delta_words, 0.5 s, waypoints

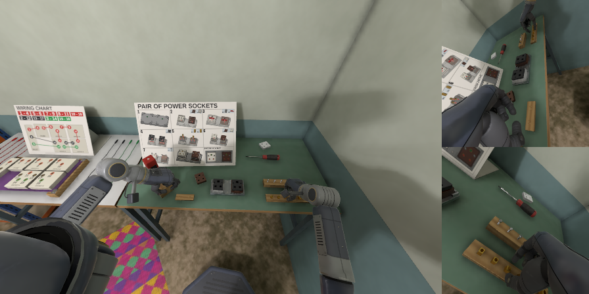R 316 652 339, 0 100 0, 3 0 100, 11, tips 15 28 125, 15 65 126, 6 43 74, -10 40 66, -22 39 60. L -217 561 312, 0 100 0, -86 0 -51, 4, tips 17 -33 107, 18 -61 108, 6 -43 74, -10 -40 66, -21 -39 60. Base. Camera 693, 0 70 71, 100 0 0

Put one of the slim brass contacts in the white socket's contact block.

R left 1 down 12 tipaway 0 close 5t500505500i500495500m500500500r500500500l500500499 L right 0 open 1t500500500i500500500m500499500r500500500l500500499 B500500500
